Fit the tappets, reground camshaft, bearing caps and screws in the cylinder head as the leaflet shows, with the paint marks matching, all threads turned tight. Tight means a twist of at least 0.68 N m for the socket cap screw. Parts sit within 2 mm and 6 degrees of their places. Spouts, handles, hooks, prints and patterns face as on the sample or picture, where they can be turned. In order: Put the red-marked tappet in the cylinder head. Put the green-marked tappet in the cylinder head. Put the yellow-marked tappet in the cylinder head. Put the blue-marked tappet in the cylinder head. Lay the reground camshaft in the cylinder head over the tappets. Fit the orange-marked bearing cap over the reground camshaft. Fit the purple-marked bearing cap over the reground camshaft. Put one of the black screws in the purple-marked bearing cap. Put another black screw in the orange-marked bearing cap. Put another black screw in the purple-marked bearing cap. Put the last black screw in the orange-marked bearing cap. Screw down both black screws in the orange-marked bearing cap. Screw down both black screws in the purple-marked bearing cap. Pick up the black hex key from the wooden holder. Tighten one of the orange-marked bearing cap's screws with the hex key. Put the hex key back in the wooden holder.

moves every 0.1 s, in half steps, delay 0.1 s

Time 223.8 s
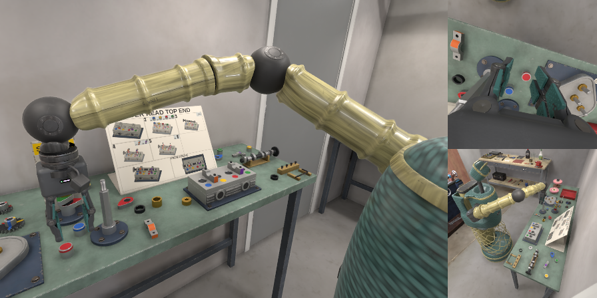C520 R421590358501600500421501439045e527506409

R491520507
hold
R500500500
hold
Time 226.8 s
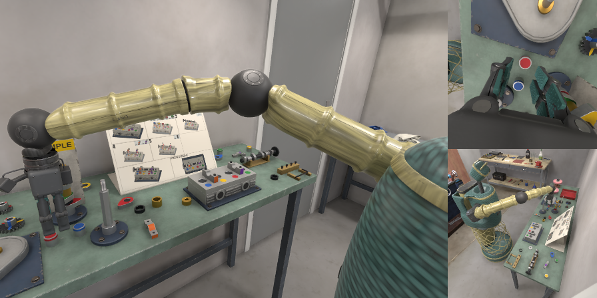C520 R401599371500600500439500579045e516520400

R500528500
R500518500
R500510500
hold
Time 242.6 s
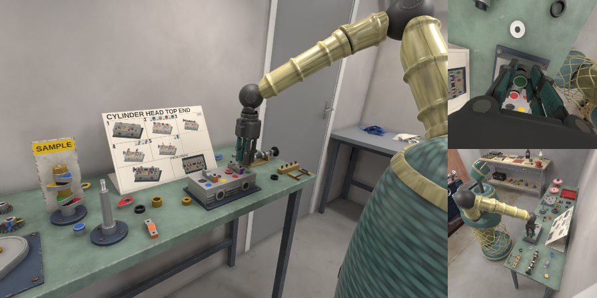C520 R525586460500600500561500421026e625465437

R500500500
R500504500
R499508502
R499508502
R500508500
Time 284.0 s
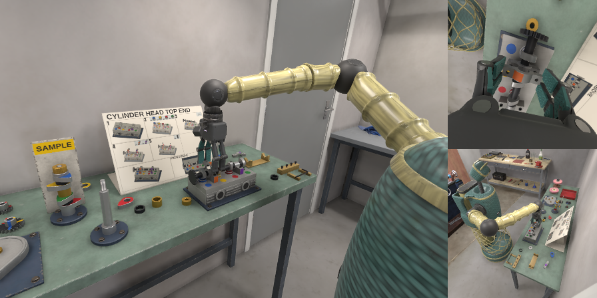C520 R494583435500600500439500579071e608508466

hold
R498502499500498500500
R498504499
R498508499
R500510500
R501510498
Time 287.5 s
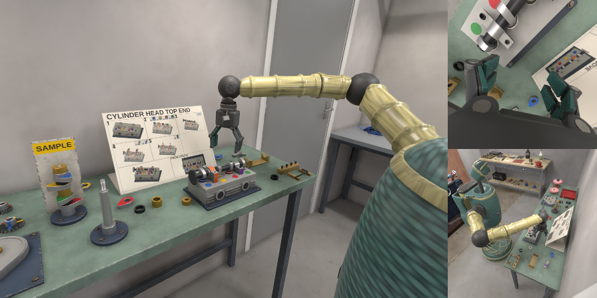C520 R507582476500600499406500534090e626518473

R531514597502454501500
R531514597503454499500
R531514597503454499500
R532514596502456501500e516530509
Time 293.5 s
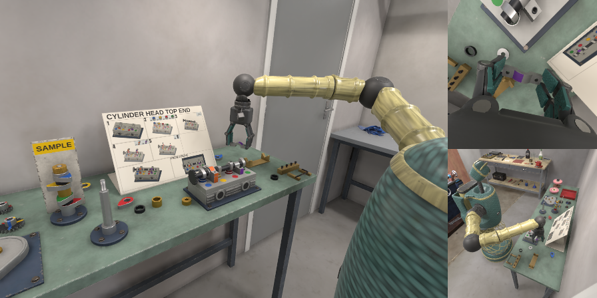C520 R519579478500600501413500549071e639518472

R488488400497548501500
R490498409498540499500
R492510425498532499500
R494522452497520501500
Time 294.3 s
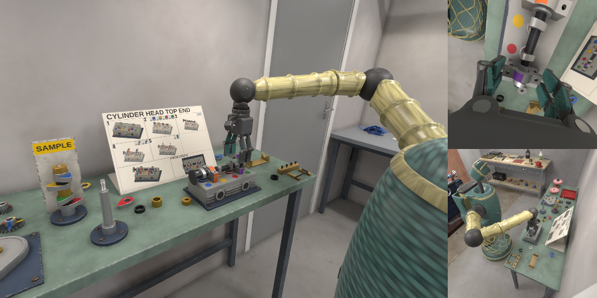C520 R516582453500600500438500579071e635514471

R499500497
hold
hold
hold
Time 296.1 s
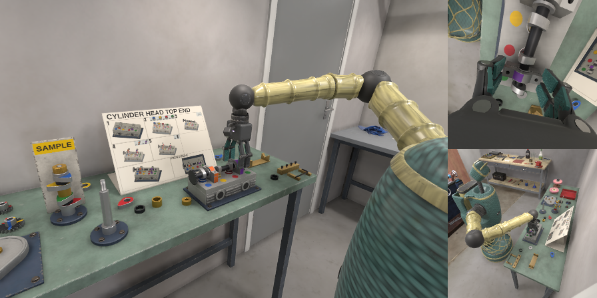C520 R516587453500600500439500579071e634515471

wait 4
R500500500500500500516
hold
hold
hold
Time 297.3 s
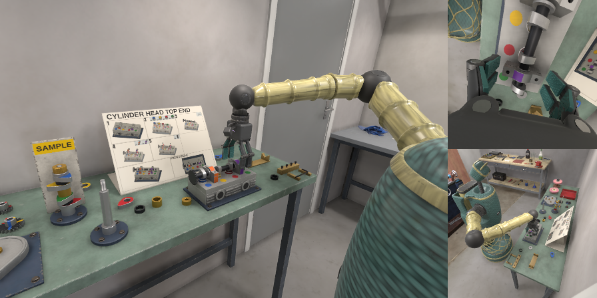C520 R516586453500600500439500579087e634515471

R501466498
R500466500
R500480500
hold
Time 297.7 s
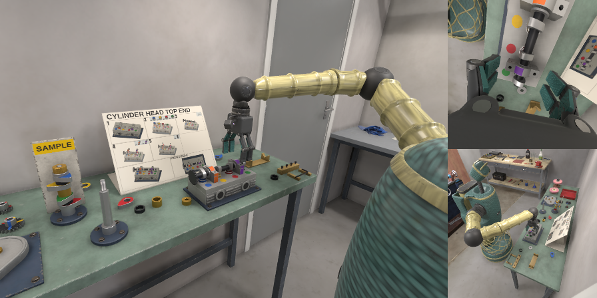C520 R516580453499600500439500579087e635513470

hold
hold
R520496515500486500460
R543494533500470500460
R566502549500450500460
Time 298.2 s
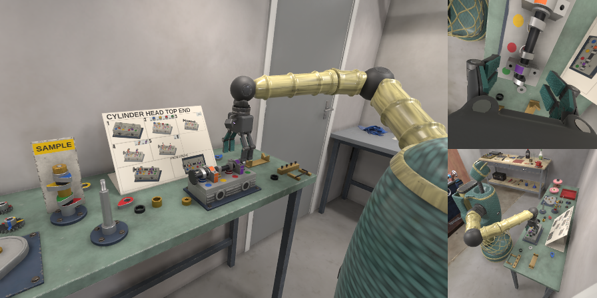C520 R519580456500600500433500574080e640514471

R579512559503432499460
R581516560503420499474
R578518556501416498500
R576520558501416498500e579552498
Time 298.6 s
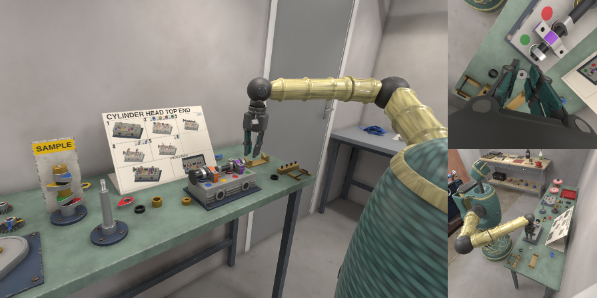C520 R534581466499600500407499537019e654521471

R578520558503416499500
R579520561503416499500
R579524559501420498500
R573532554501434498500
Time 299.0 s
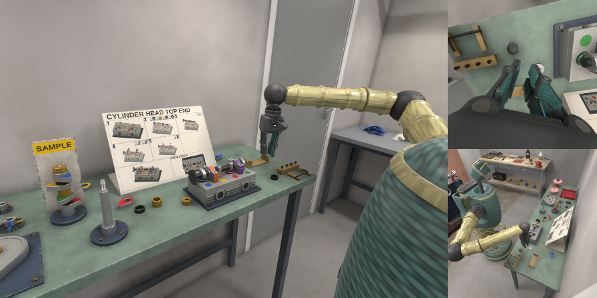C520 R553587481500600500406500467019e675534469

R560538544503452499500
R536540528503472499500
R517538511500486500500
R504524502
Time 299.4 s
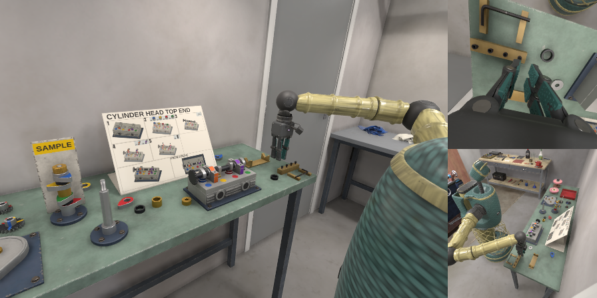C520 R565595490500600500421500439019e683540466

R500508500
hold
hold
hold
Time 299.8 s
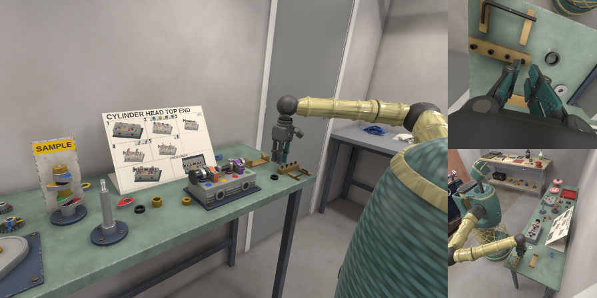C520 R565597490500600500421500438019e683540466

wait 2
R505506498
R509514499
R506518500
R502516501
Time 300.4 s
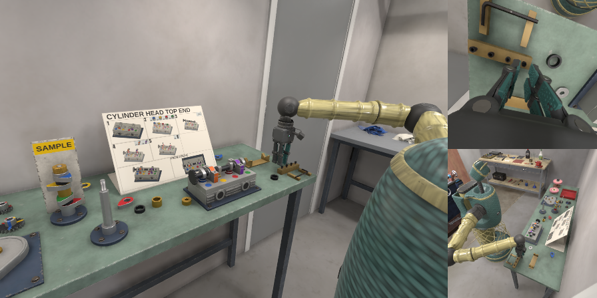C520 R566600490500600500421499438019e684541466

R501512498
R501508498
hold
hold
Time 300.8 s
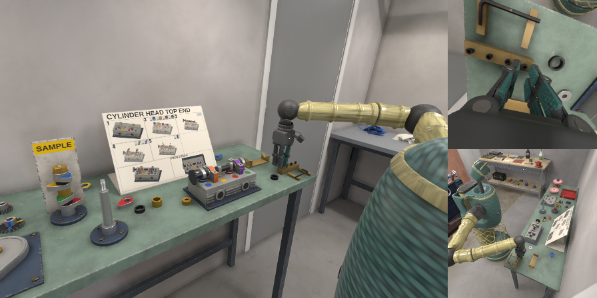C520 R567602490500600500421500438019e685542466

hold
R501502498
R500504500
hold
hold
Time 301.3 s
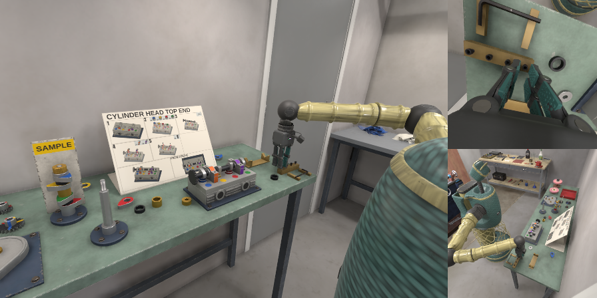C520 R567603490500600500421500438019e685542466

hold
R499500497501500498481
hold
hold
hold
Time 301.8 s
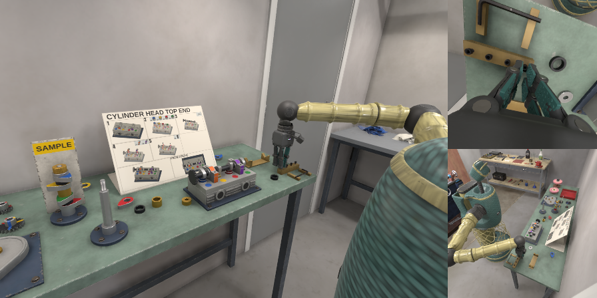C520 R567603490500600500421500438008e684542466

hold
hold
R497472497
R490444494e493488501
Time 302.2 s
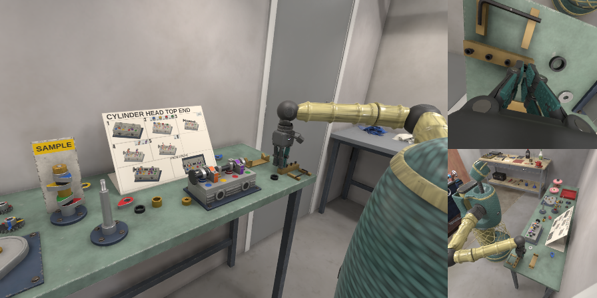C520 R566601490500600500421500438008e684541466

R468428482
R445428471500500500500
R425438462
R415454454
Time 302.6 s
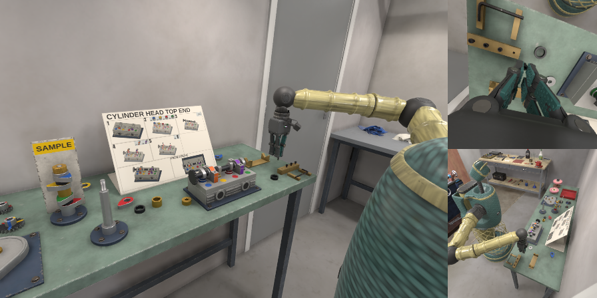C520 R556586484500600500421500438008e675534469

R412466452
R409470453e415468517
R408470451e414472514
R408472451
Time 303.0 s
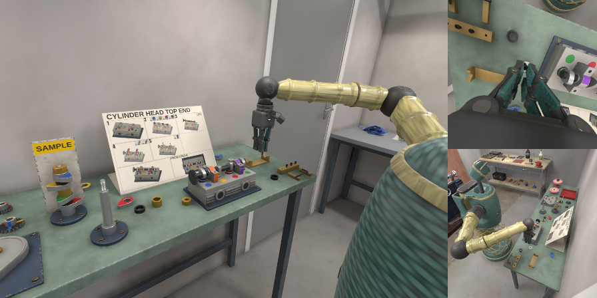C520 R536579474501600500421501438008e656526472

R409474453
R410476452
R416484456
R427496461
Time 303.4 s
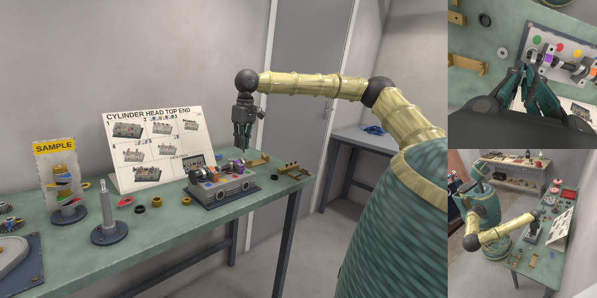C520 R516574464501600500421501438008e636519473

R452514474
R475526487
R491524496
R498514499
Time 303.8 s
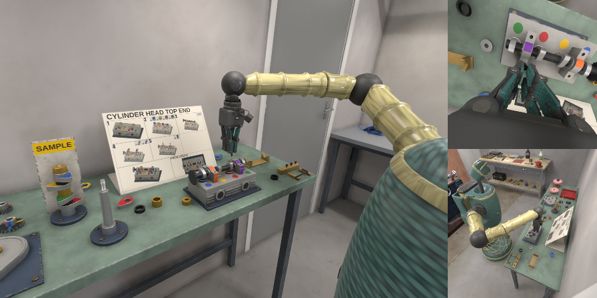C520 R509578461500600500421500438008e628519473

R501504498
R501500498
hold
R500502500
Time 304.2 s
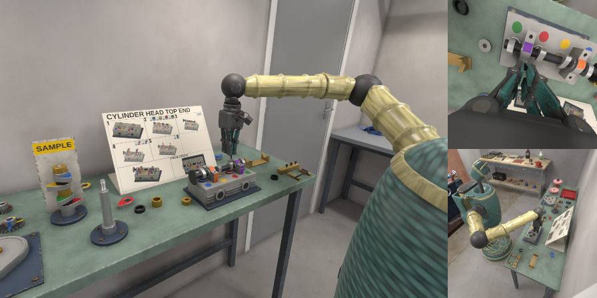C520 R509579460500600500421500438008e628519473

hold
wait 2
R500500500
R500502504
R500506506
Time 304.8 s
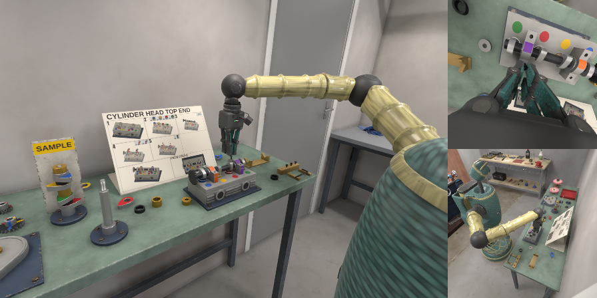C520 R509579461500600500421500438008e629520473

R501508503
R500508500
R498508499
R498510499
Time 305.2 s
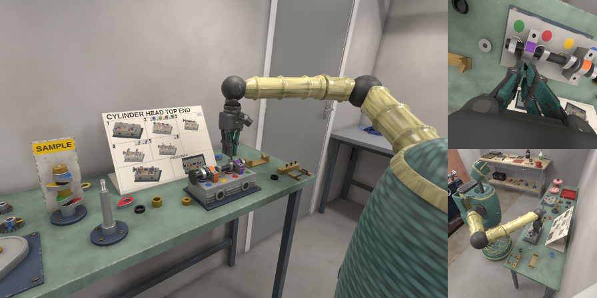C520 R509581462500600500421500438008e629520473

R501510498
R501510498
R500508500
R498506499
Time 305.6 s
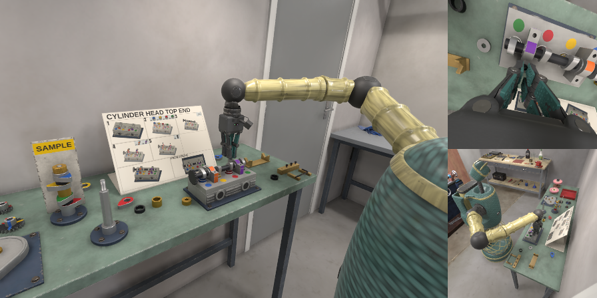C520 R509583462500600500421500438008e629521474

R501504498
hold
hold
R500500500
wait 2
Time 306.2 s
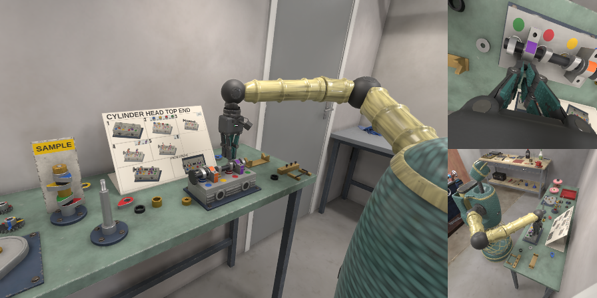C520 R509584462500600500421500438008e629521474

hold
R500500500500500500511
hold
hold
hold
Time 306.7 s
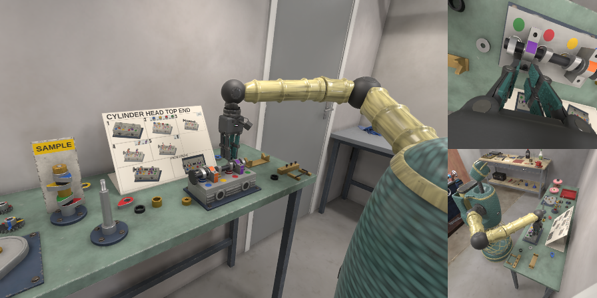C520 R509584462500600500421500439019e629521474

hold
hold
R507474503
R522454509
R551464523
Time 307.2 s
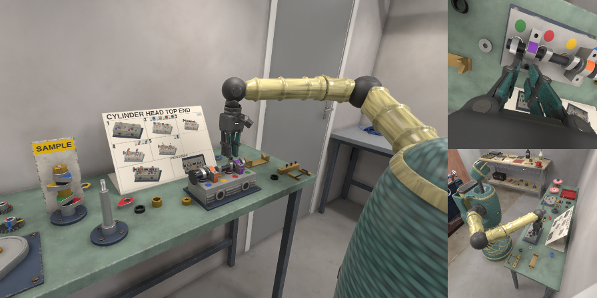C520 R511579463500600500421500438019e631520473

R578490541
R592514549
R594526550
R591530547
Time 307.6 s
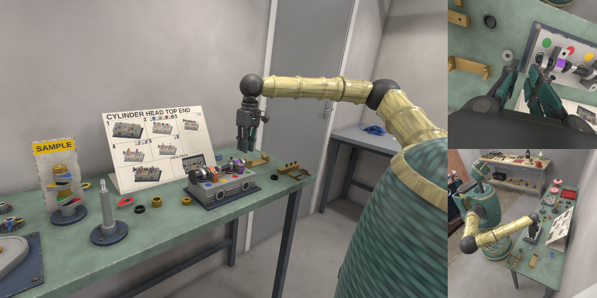C520 R530580473500600500421500438019e651524473

R588530548
R590530548e584542490
R590532548
R591534547
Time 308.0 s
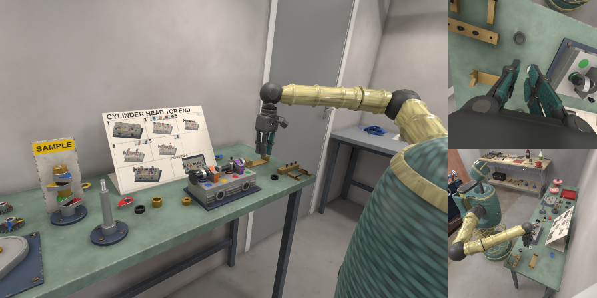C520 R550587483499600500421499438019e670533470

R589532546
R582530543
R571530538
R549530527
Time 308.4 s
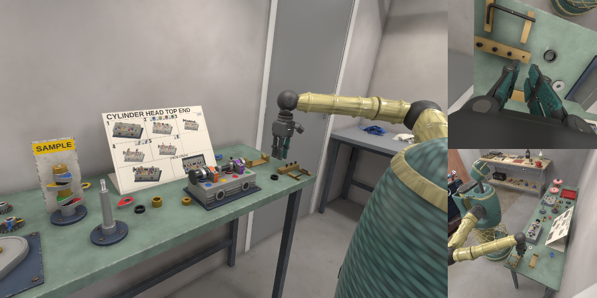C520 R569595493500600500421499438019e686540465

R531526515
R513516505
hold
R498500499
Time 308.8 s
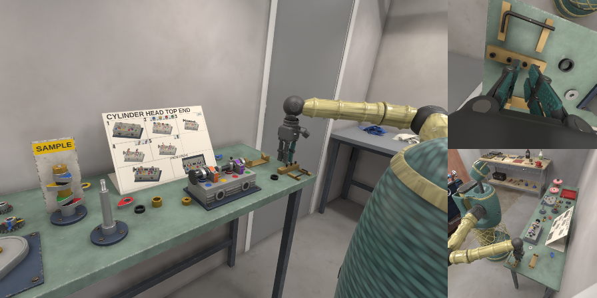C520 R573599495500600500421500438019e689542464

hold
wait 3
R498504499
R498512499
R500514500
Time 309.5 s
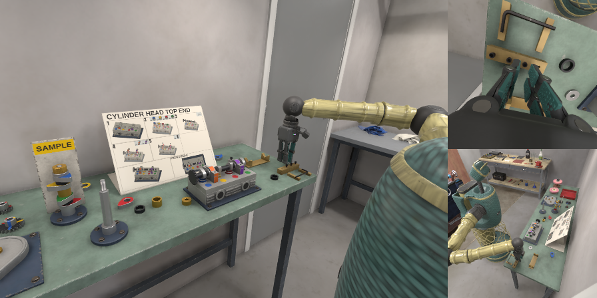C520 R573600495500600500421500438019e689543464

R501512498
R499508497
R498506499
hold
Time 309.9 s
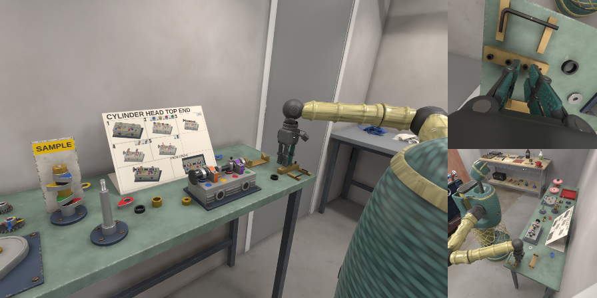C520 R573602495500600500421500438019e689543464

hold
hold
R499498497500500500481
hold
hold
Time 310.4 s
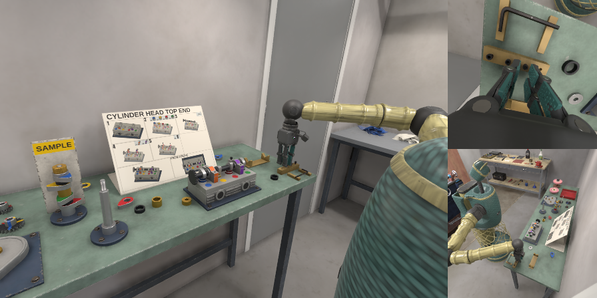C520 R573602495500600500421500438008e689543464

hold
hold
hold
R498474499
R496446498
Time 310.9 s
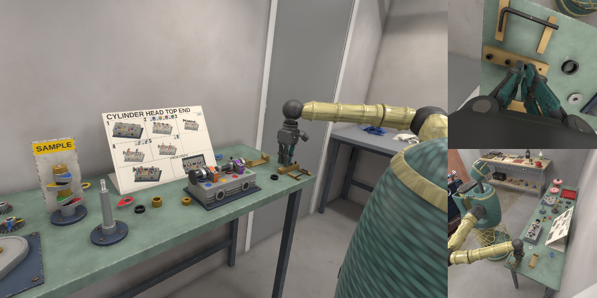C520 R573602495500600500421500438007e689543464

R487422490e486478503
R474414480e475474507
R454422470
R436440460
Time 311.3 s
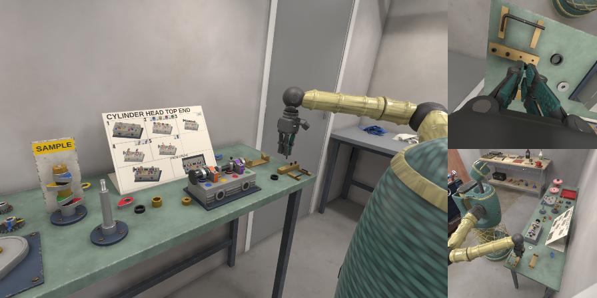C520 R569585492500600500421500438007e684537465

R422460452
R416476448
R412488446
R412490446
